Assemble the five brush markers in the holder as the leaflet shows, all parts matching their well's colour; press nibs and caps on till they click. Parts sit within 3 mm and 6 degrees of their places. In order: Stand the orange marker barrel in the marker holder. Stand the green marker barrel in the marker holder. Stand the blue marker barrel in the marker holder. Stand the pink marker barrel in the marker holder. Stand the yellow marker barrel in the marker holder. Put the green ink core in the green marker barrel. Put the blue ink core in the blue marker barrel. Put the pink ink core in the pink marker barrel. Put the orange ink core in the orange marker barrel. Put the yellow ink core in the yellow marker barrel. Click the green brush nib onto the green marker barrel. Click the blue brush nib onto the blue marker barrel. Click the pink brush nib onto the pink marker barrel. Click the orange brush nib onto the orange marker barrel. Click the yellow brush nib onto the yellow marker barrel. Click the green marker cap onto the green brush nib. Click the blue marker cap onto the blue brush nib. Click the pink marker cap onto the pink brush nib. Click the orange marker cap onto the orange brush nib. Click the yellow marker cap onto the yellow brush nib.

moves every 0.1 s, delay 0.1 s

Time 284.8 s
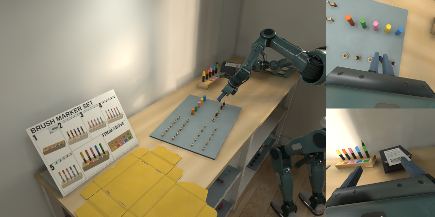C532 R651667681413518546546500589110e763629631 L583673564457586526553501585012e653592598

L506486552500506499500
L505487553500507500500
L505487552500507500500
L506488553500507500500
L506489553501506500500
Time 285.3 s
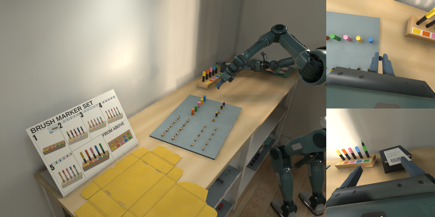C532 R651667681413518546546500589110e763629631 L586665592461587531563501578012e670588604

L505489553501506500500
L505489553500507500500e514498502
L505490553500507500500
L505490553500507500500
L506491553500507500500
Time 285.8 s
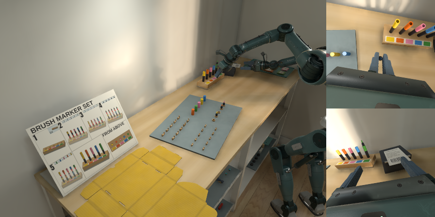C532 R651667681413518546546500589110e763629631 L589659620465587536572500570012e679588606

L506492553501507500500
L505492553501506500500
L505493553501506500500e495509502
L505494554500507500500e491510501
L505496554500507501500e486512501
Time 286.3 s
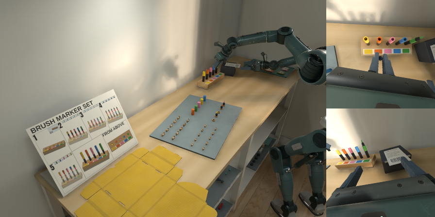C532 R651667681413518546546500589110e763629631 L592655649470587540580500561012e679593607

L505500552501506501500
L505505544501505500500
L503510534501505500500
L501511520
L500509509
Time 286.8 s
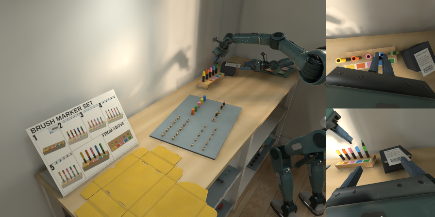C532 R651667681413518546546500589110e763629631 L595657673474587543586500552012e671601608

L500505503
hold
hold
hold
hold
L500503500
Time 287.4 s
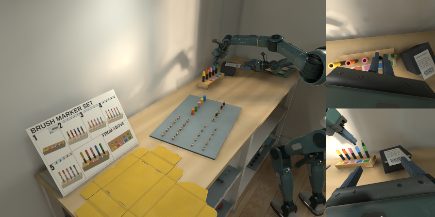C532 R651667681413518546546500589110e763629631 L595659676474586544586500551012e669604608

L500506499
L500508499
L500507500
L500507500
L500508500
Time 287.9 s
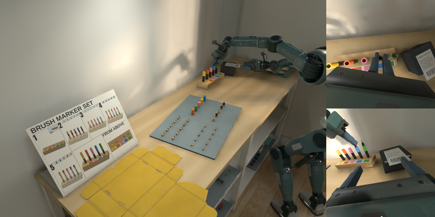C532 R651667681413518546546500589110e764629631 L595662676474586544586500551012e669605608

L500508500
L500508500
L500508500
L500507500
L500504500
L500501500
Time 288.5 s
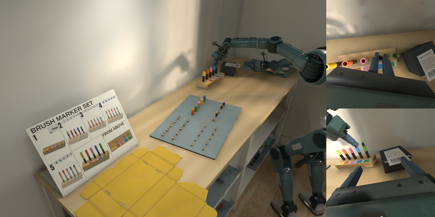C532 R651667681413517546546500589110e764629631 L595664676474586544586500551012e669606608

L500498500
L500495500
L500495500
hold
hold
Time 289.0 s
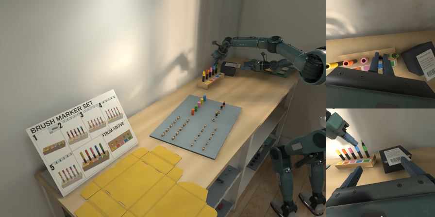C532 R651667681413518546546500589110e763629631 L595662676474586544586500551012e669606608

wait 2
L500501500
L500503500
L500504500
L500503500500500500515
L500501500500500500513
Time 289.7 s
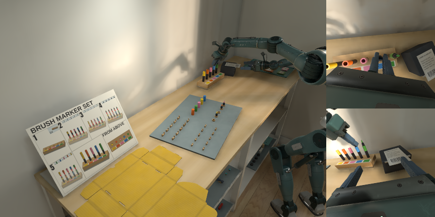C532 R651667681413518546546500589110e764629631 L595663676474586544586500551012e669606608

hold
hold
hold
hold
L501495498e501493500
L501489495
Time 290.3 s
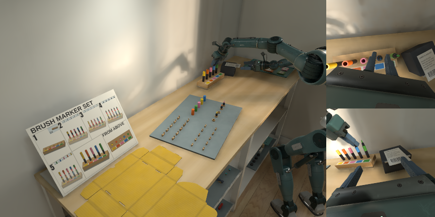C532 R651667681413518546546500589110e764629631 L595664676474586544586500551025e669606608

L502482486500499500500
L502480475500497500500
L502483462500495500500
L501490452499493499500e524478499
L500498446499492499500e520480498
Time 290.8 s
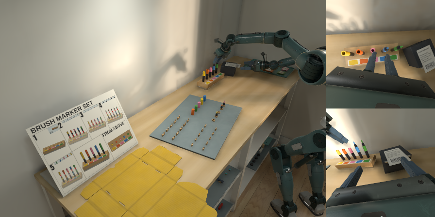C532 R651667681413517546546500589110e764629631 L596655663472586542583500555025e677597608

L499504444499491500500e517485498
L499508443499491500500e513489498
L499510443500492500500e508489497
L499511443500492499500
L498512444499491499500
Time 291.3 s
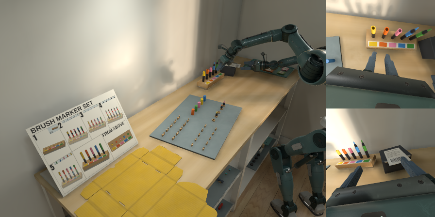C532 R651667681413518546546500589110e764629631 L595658633466586538574500567025e685589607

L498513445499491500500
L498514444499492500500
L499515444500492500500
L499516445500491500500
L499518446499491499500
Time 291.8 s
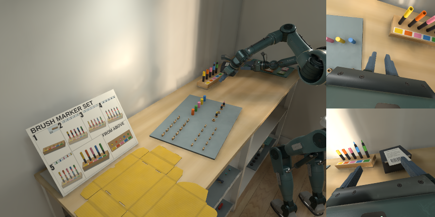C532 R651667681413518546546500589110e764629631 L594665603461586532562500578025e683588606

L498520447499492499500
L498522450500493500500
L499523456500494500500
L500519468500495500500
L500514481500497500500
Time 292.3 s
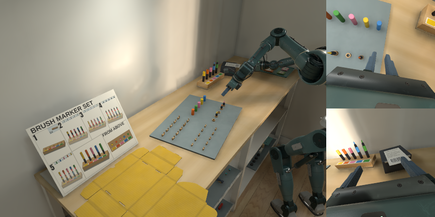C532 R651667681413518546546500589110e764629631 L593676578457587526551500586025e670594606

L500508491
L500503497499499500500
hold
L500499501500500500500
hold
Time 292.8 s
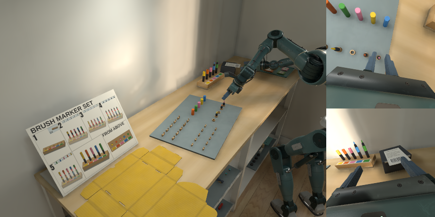C532 R651667681413518546546500589110e764629631 L593678574457587525550500587025e667597605

hold
L500507500
L500514500
L500520500
L499522500
L500518500
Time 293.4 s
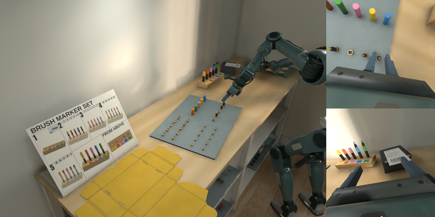C532 R651667681413518546546500589110e764629631 L593683574457587525550500587025e665600606

L500510500500500501500
L500504499
hold
L500500500
L500500500500500500475
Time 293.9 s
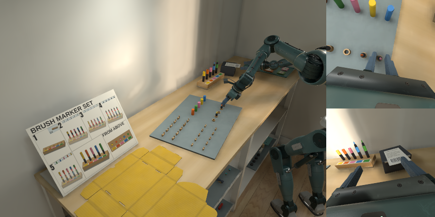C532 R651667681413518546546500589110e764629631 L593689574456586525550500587025e664604606

hold
hold
hold
L500499500
L500497500
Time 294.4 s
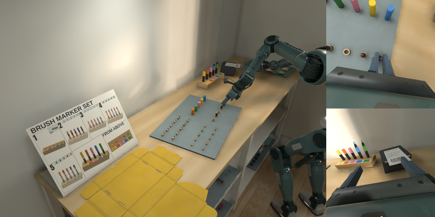C532 R651667681413518546546500589110e764629631 L593689574456586525550500587012e664604606

L500493500
L500486500
L500480500
L500479501
L500482501
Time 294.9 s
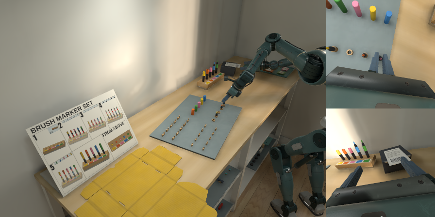C532 R651667681413518546546500589110e764629631 L593684574456586525550500587012e665600606

L500489500
hold
hold
hold
L500496507500501500500
L499490515500502500500
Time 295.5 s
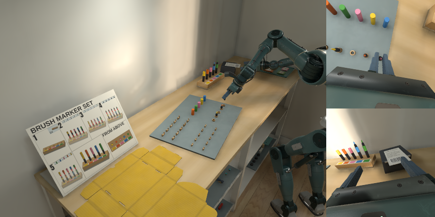C532 R651667681413518546546500589110e764629631 L593678574456586525550500587012e667596605

L498483529500504500500
L497480540500506500500
L496479549500508500500
L496480552500509500500
L496482555500509500500
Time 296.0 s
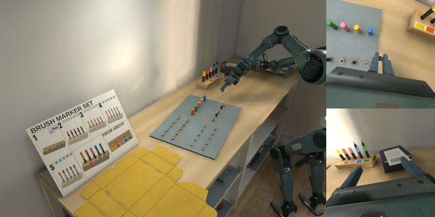C532 R651667681413518546546500589110e763629631 L592671588458586528556500583012e675590606

L497483555500509500500
L497484555500509500500
L496485555500509500500
L496487556501509500500e498501500
L496488556501509500500e494502500
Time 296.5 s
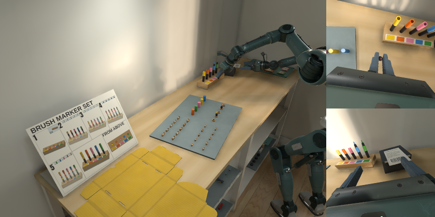C532 R651667681413518546546500589110e763629631 L590661620464587534570501572012e681589606

L495488556500509500500e491507501
L496489556500509500500e488510501
L496492556501509500500e484512500
L496495554501508501500e479514500
L496503547501507500500
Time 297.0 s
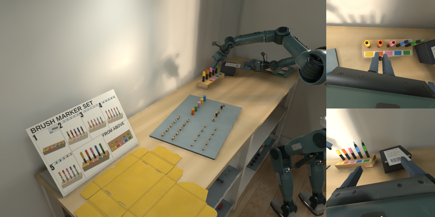C532 R651667681413518546546500589110e763629631 L589655650470587540581500559012e675593607

L497509537501506500500
L498512522501504500500
L499509510
L500505504
L500502501
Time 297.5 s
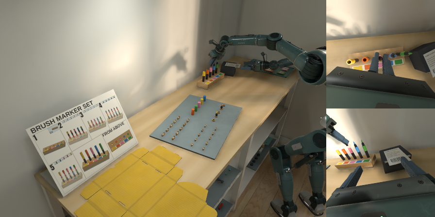C532 R651667681413518546546500589110e763629631 L588659667474587543586500552012e666601606

hold
hold
hold
L500503500
L500507499
L500508499
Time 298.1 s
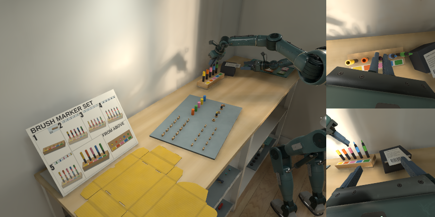C532 R651667681413518546546500589110e764629631 L588659667474586543586500552012e666602606

L500507500
L500507500
L500508500
L500509500
L500508500
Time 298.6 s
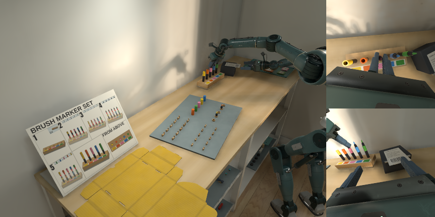C532 R651667681413518546546500589110e764629631 L588664667474586543586500552012e666604607

L500508500
L500507500
L500504500
L500500500
L500497500
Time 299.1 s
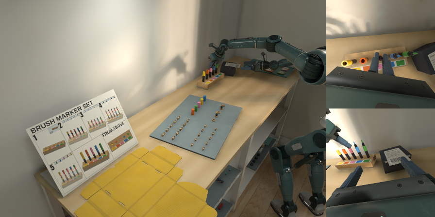C532 R651667681413517546546500589110e764629631 L588664667474586543586500552012e666604607

L500495500
L500495500
hold
hold
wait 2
L500502500
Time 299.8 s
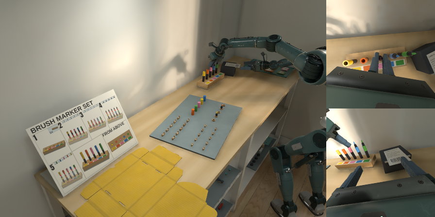C532 R651667681413518546546500589110e764629631 L587663667474586543586500552012e666603607

L500504500
L500504500
L500503499500500500515
L500501499500500500514
hold
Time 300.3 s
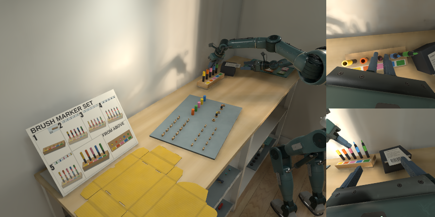C532 R651667681413518546546500589110e764629631 L587664667474586543586500552022e666604607

hold
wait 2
L501495499
L502489495e504489500
L502482486500499500500e508481500
L502479475500497500500
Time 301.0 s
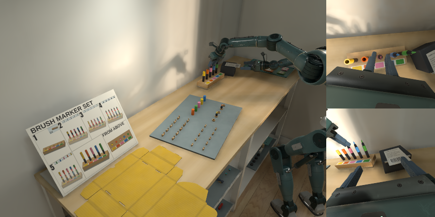C532 R651667681413518546546500589110e764629631 L588661665474586543585500552026e667602607

L502483462500495500500
L502491452499493500500
L501498446499492500500e516481498
L500503443500492500500
L500507442500492499500
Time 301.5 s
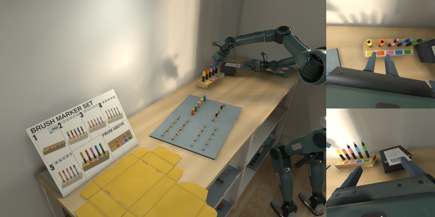C532 R651667681413518546546500589110e764629630 L588655642469586540579500561026e676591606

L500509443499492499500
L499511444499492500500e498492497
L499512443499492500500
L500513443500491500500
L500514444500492500500
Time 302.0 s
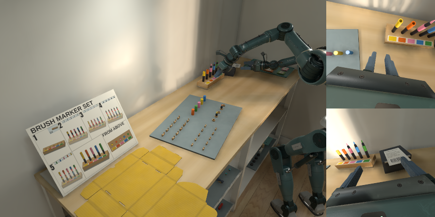C532 R651667681413517546546500589110e764629631 L588659614464586535570500571026e677586605

L499515444499492500500
L499516444499492499500
L500517445500492499500
L500518447500492500500
L499521450500492500500
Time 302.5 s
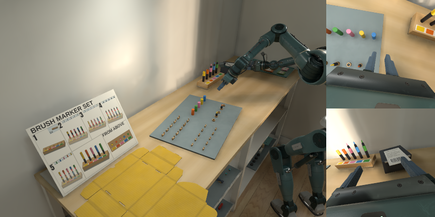C532 R651667681413518546546500589110e764629630 L588669582459587529558500582026e668587603

L499523456500493500500
L500520467500495500500
L500514480499497500500
L500507491
hold
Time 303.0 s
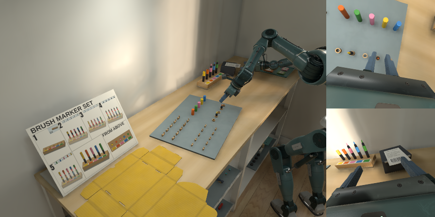C532 R651667681413518546546500589110e764629630 L587678564457587525550500587026e655594600

hold
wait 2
L500507500
L501514500501500501500
L501520499
L500522499
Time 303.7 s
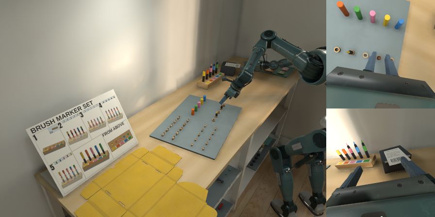C532 R651667681413518546546500589110e763629630 L587681564456586525550500587026e653596600

L499517500
L500511500
L501505500
hold
hold
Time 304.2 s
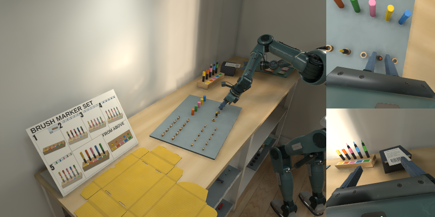C532 R651667681413518546546500589110e763629630 L588689564456586525550500587026e651602600

L500500500500499500475
hold
hold
hold
L500499500
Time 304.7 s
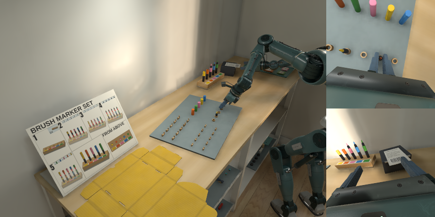C532 R651667681413518546546500589110e763629630 L588689564456586525549500587012e651602600

L500496500
L500493500
L500486500
L500481500
L500479500
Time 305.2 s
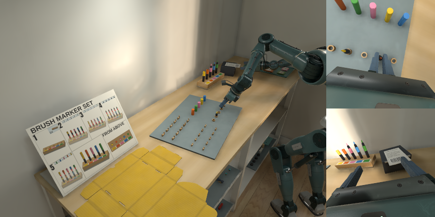C532 R651667681413518546546500589110e763629630 L588686564456586525549500587012e652599600

L500482500
L500489500
hold
hold
hold
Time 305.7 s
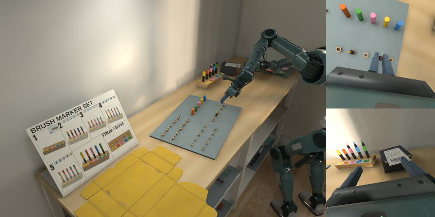C532 R651667681413518546546500589110e763629630 L588678564456586525549500587012e654594600

L499495507500501500500
L498490515500503500500
L498483529500505500500
L497480540500506500500
L495479549500508500500
L495480553500509500500
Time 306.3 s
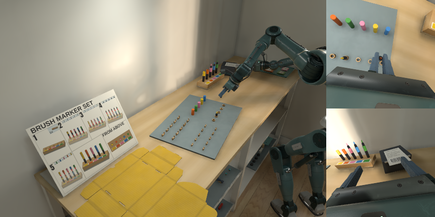C532 R651667681413518546546500589110e763629630 L587673573457586527553500585012e661589601

L495482555500509500500
L495483556500509500500
L495484556500509500500
L495485555501509501500
L495486555501509501500e505500501
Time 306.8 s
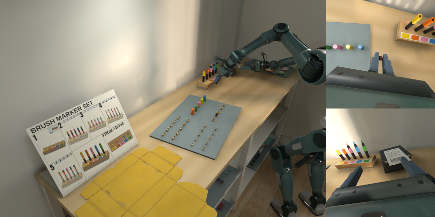C532 R651667681413518546546500589110e763629630 L584662604463586534567500574012e671586604

L495487556500509500500
L495488557500509500500
L495490557501509500500
L495492556501509500500
L495496554501508500500e484512499
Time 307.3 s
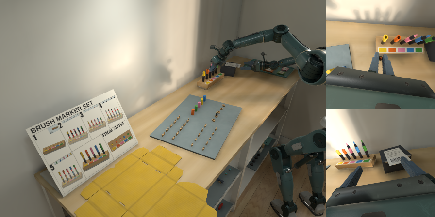C532 R651667681413518546546500589110e763629631 L582656634469586540579500562012e671590605

L495503547501507501500
L496508537501506501500
L498511522
L499510510501502500500
L499506503
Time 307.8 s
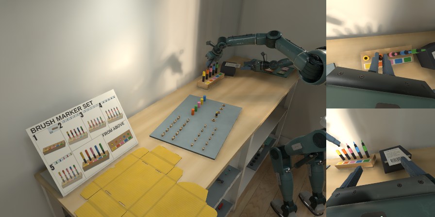C532 R651668681413518546546500589110e763629631 L580657656473586543585501552012e664598605

L499503500
hold
hold
hold
L500503500
L500507500
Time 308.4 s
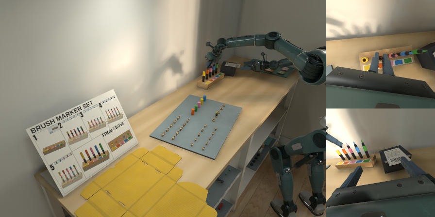C532 R651667681413518546546500589110e763629631 L580659657473586544586500551012e663599605

L500508500
L499507500
L500507500
L500508500
L500508500
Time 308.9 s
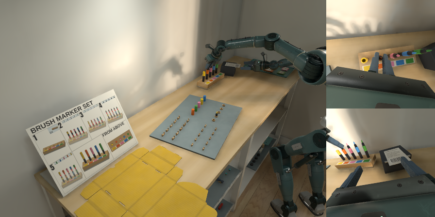C532 R651667681413518546546500589110e763629631 L580663657473586544586500551012e662601605

L500508500
hold
hold
L500504500
L500501500
